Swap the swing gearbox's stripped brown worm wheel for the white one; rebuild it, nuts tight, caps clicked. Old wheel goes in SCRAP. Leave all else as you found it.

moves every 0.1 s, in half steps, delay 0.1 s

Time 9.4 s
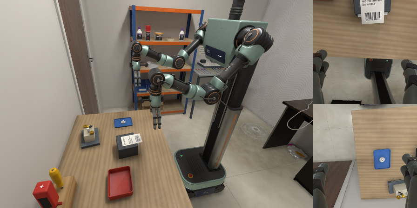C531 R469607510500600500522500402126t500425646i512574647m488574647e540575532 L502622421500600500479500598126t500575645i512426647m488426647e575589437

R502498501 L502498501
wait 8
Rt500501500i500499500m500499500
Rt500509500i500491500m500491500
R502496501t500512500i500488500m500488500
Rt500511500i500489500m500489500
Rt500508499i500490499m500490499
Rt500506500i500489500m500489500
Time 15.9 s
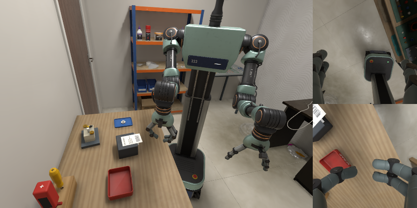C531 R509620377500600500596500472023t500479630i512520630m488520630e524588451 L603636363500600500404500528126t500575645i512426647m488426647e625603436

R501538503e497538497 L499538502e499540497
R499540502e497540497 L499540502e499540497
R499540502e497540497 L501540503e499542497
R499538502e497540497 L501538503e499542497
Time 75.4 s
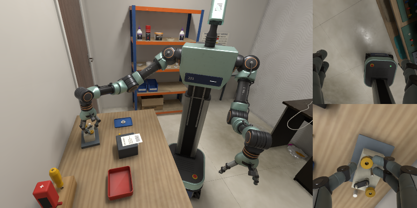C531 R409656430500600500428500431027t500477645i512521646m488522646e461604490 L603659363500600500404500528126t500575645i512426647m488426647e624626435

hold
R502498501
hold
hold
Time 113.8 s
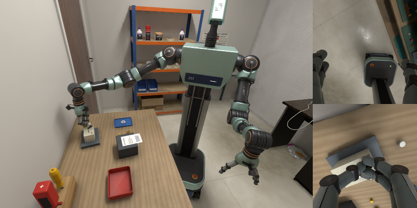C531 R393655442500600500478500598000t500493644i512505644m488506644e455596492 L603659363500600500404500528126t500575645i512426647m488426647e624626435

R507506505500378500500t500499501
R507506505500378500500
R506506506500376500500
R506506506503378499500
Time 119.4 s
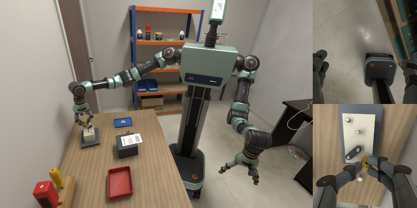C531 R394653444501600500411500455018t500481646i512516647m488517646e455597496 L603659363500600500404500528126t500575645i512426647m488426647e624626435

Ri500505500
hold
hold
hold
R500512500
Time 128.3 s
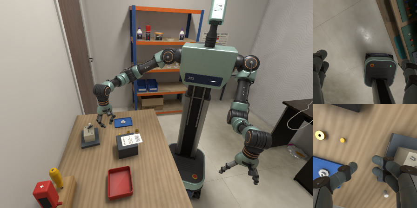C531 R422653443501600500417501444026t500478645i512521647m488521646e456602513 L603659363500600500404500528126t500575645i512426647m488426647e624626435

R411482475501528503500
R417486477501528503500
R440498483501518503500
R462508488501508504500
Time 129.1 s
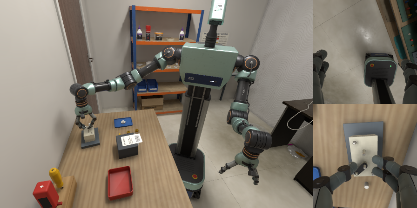C531 R401652436501600500407501463026t500478645i512521647m488521646e457599492 L603659363500600500404500528126t500575645i512426647m488426647e624626435

R502496501t500496500i500505500m500504500
Rt500487500i500513500m500513500
Rt500480500i500521500m500520500
Rt500482500i500518500m500518500
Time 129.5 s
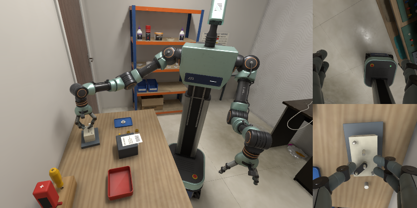C531 R400652436501600500407500463041t500470646i512528647m488528647e457599492 L603659363500600500404500528126t500575645i512426647m488426647e624626435

hold
hold
hold
hold
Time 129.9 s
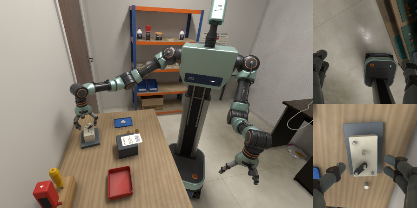C531 R400652436500600500407500463070t500456646i512543647m488543646e457599492 L603659363500600500404500528126t500575645i512426647m488426647e624626435

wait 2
R503520503
R504544501
R506554502
R504546501
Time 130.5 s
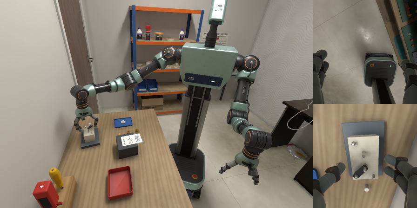C531 R401658436501600500407501463070t500456645i512543647m488543646e459601491 L603659363500600500404500528126t500575645i512426647m488426647e624626435

R503528503
hold
hold
hold
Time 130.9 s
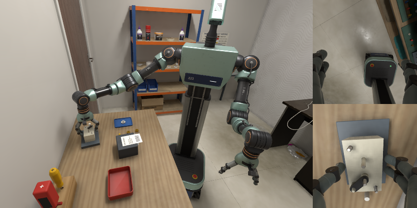C531 R401664436501600500407501463070t500456645i512543647m488543646e459602490 L603659363500600500404500528126t500575645i512426647m488426647e624626435

Rt500504500i500496500m500496500
Rt500505500i500495500m500495500
Rt500505500i500495500m500495500
Rt500505500i500495500m500495500
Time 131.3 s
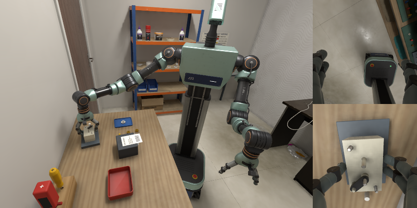C531 R401664436500600500407500463062t500460646i512539647m488539646e459602490 L603659363500600500404500528126t500575645i512426647m488426647e624626435

Rt500505500i500495500m500495500
Rt500505500i500495500m500495500
Rt500500499i500495500m500499500
Rt500503500i500497500m500498500
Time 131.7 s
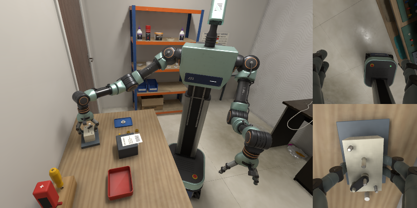C531 R401664436500600500407500463056t500463646i512535647m488536647e459602490 L603659363500600500404500528126t500575645i512426647m488426647e624626435

Rt500510498i500494499m500493499
Rt500516497i500491498m500489498
Ri500489498
Rt500515497i500488498m500488498
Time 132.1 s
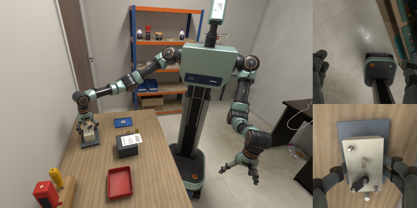C531 R401664436500600500407500463053t500465645i512534647m488535646e459602490 L603659363500600500404500528126t500575645i512426647m488426647e624626435

Rt500515497
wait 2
R502466501
R502434501
R501414503
R504416499
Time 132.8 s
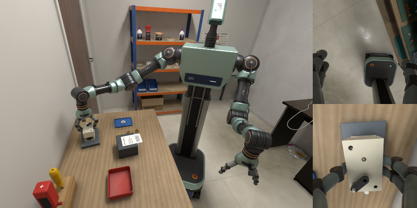C531 R400653436500600500407500463053t500464645i512534647m488534646e457600492 L603659363500600500404500528126t500575645i512426647m488426647e624626435

R515434486
R530462468
R549488445
R562502427
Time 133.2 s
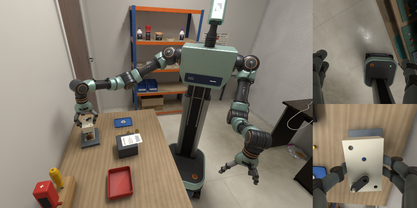C531 R406645430500600500407500463053t500464645i512534647m488534646e458599488 L603659363500600500404500528126t500575645i512426647m488426647e624626435

R571520419
R568534422
R560556432
R547568445
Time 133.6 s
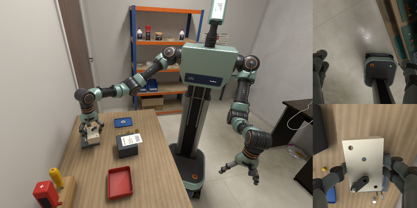C531 R419653413501600500407501463053t500464645i512534647m488534646e467604476 L603659363500600500404500528126t500575645i512426647m488426647e624626435

R536568460
R527558472
R516544485
R511534493
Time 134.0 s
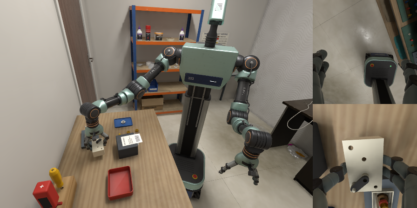C531 R425666406501600500407501463053t500464645i512534647m488534646e473605470 L603659363500600500404500528126t500575645i512426647m488426647e624626435

R507528498
R504526499
R502516501
hold
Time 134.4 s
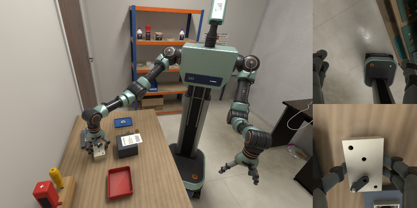C531 R425672405501600500407501463053t500464645i512534647m488534646e474605468 L603659363500600500404500528126t500575645i512426647m488426647e624626435

hold
R503496503
Rt500511498i500491498m500491498
Rt500504500i500497500m500497500
Rt500499500i500501500m500501500
Rt500498500i500502500m500502500
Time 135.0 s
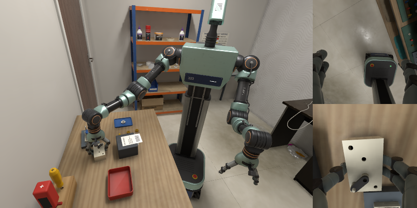C531 R425672406500600500407500463056t500463645i512536647m488536647e474605468 L603659363500600500404500528126t500575645i512426647m488426647e624626435

Rt500497500i500503500m500503500
Rt500496500i500504500m500504500
Ri500504500m500504500
hold
hold
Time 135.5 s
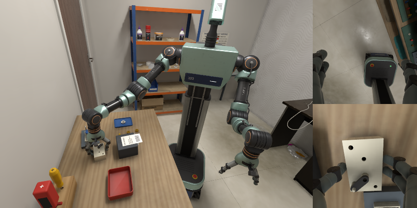C531 R425672406500600500407500463065t500459645i512540647m488540647e474605468 L603659363500600500404500528126t500575645i512426647m488426647e624626435

hold
R503494503
R503476503
R501458503
R501452503
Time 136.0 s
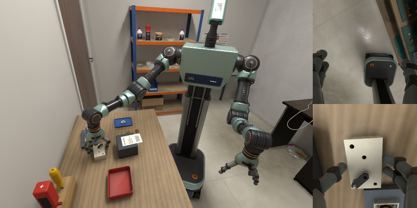C531 R425668406500600500407500463065t500459645i512540647m488540647e473605469 L603659363500600500404500528126t500575645i512426647m488426647e624626435

R503458503
R504474501
R502488501
hold
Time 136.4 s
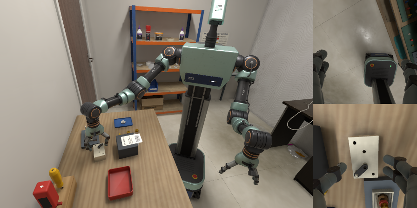C531 R425662406500600500407500463065t500459645i512540647m488540647e472605470 L603659363500600500404500528126t500575645i512426647m488426647e624626435

hold
R491478520499496502500t500509500i500492500m500492500
R477462541499490502500t500512500i500488500m500488500
R457458565499482502500t500512500i500488500m500488500
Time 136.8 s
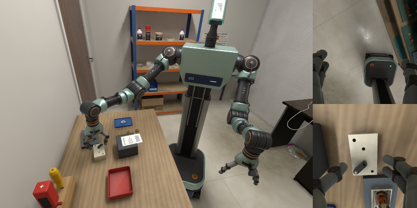C531 R423659409499600500408499460053t500465646i512534647m488535647e470606474 L603659363500600500404500528126t500575645i512426647m488426647e624626435

R446464580497476501500t500512500i500488500m500488500
R439470588497472501500t500512500i500487500m500488500
R438472590499472504500t500511500i500488500m500488500
R439474588499478504500t500504499i500496499m500497499
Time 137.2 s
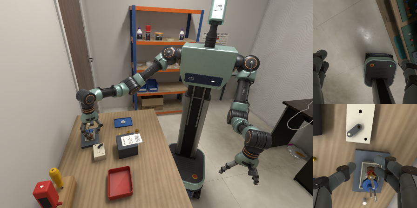C531 R410652426498600498418497443024t500479646i512520647m488520647e461604489 L603659363500600500404500528126t500575645i512426647m488426647e624626435

R443478582499486502500t500503500i500497500m500497500
R459494560500494500500t500504499i500496499m500497499
R476510538500496500500t500509497i500492498m500493498
R491512518t500501500i500499500m500499500
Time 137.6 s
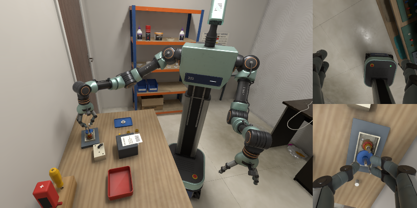C531 R401651439498600498422497438014t500485644i512515646m488516646e456600499 L603659363500600500404500528126t500575645i512426647m488426647e624626435

Rt500504499i500496499m500497499
Rt500496502i500503501m500501501
Rm500501501
R503500503
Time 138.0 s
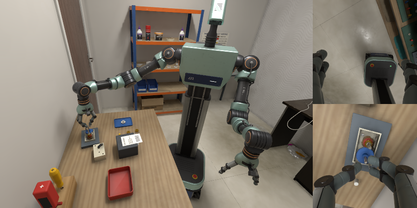C531 R400652440497600498422497437014t500484645i512515646m488515646e456600500 L603659363500600500404500528126t500575645i512426647m488426647e624626435

R503518503
R503538503
R504548501
R504540501
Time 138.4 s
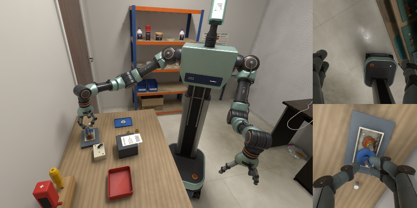C531 R400659440498600498422497437016t500483646i512516646m488516646e457602499 L603659363500600500404500528126t500575645i512426647m488426647e624626435

R504524501
hold
hold
hold
Rt500505500i500495500m500495500
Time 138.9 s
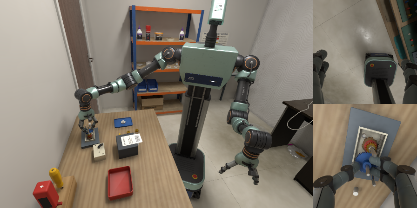C531 R400662440497600498422497437016t500483646i512516646m488516646e458603498 L603659363500600500404500528126t500575645i512426647m488426647e624626435

hold
Rt500505500i500495500m500495500
Rt500500499i500501500m500498500
Rt500505498i500498499m500498499
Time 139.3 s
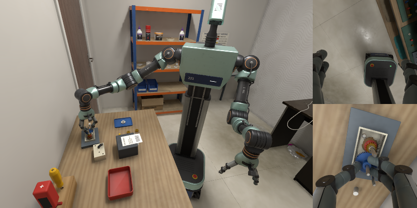C531 R400662440497600498422496437010t500486646i512513647m488512647e458603498 L603659363500600500404500528126t500575645i512426647m488426647e624626435

Rt500507497i500495498m500496498
Rm500496498
Rt500505498i500495498m500496498
hold
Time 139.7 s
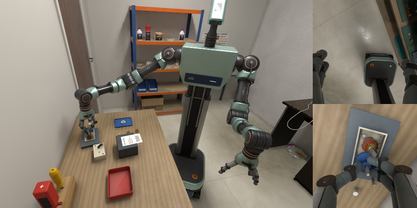C531 R400662440497600498422497437006t500489645i512512646m488511646e458603498 L603659363500600500404500528126t500575645i512426647m488426647e624626435

hold
R502476501
R502454501m500497499
R504434501
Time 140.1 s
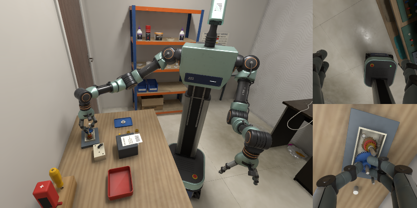C531 R400658440498600498422497437006t500489645i512512646m488511646e457602499 L603659363500600500404500528126t500575645i512426647m488426647e624626435

R505428504
R517436506
R530448511
R548478515
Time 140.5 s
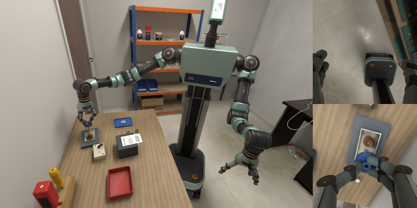C531 R403646441497600498422496437006t500489645i512512646m488511646e454598504 L603659363500600500404500528126t500575645i512426647m488426647e624626435

R561506520
R571538521
R573558522
R571572521
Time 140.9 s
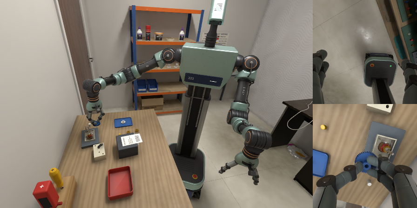C531 R416652444497600498422496437006t500489645i512512646m488511646e454599517 L603659363500600500404500528126t500575645i512426647m488426647e624626435

R567574520
R552562516
R538550512
R524536509
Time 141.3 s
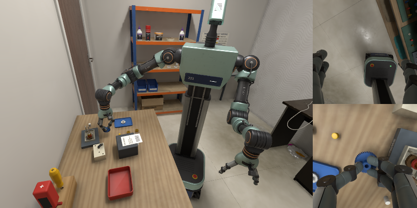C531 R427666447497600498422496437006t500489645i512512646m488511646e458603523 L603659363500600500404500528126t500575645i512426647m488426647e624626435

R517530506
R509528503
R506526502
R504516501
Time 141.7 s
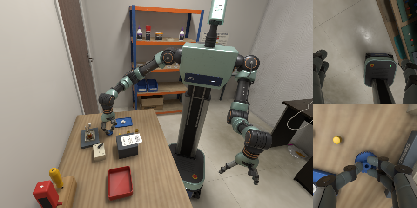C531 R429673448497600498422497437006t500489645i512512646m488511646e461607523 L603659363500600500404500528126t500575645i512426647m488426647e624626435

hold
hold
R501496503
hold
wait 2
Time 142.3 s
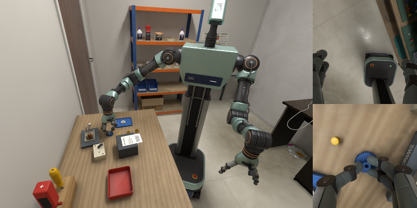C531 R429674448497600498422497437006t500489645i512512646m488511646e461608523 L603659363500600500404500528126t500575645i512426647m488426647e624626435

R499496502
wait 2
R504498501
hold
Rt500503499i500498499m500499500
Rt500501500i500499500m500499500
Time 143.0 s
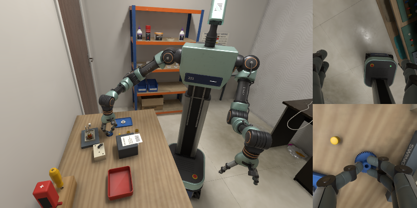C531 R429674448497600498422497437006t500489645i512512646m488511646e461608523 L603659363500600500404500528126t500575645i512426647m488426647e624626435

Rt500498500i500502500m500501500
Rt500498500i500502500m500502500
hold
hold
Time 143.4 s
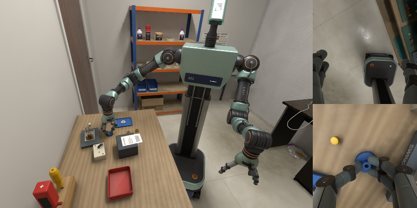C531 R429674448497600498422497437010t500487645i512514646m488512646e461608523 L603659363500600500404500528126t500575645i512426647m488426647e624626435

Rt500499500
Rt500498500m500501500
R502490501
R502480501i500501500m500501500
R494462498500502500500m500501500
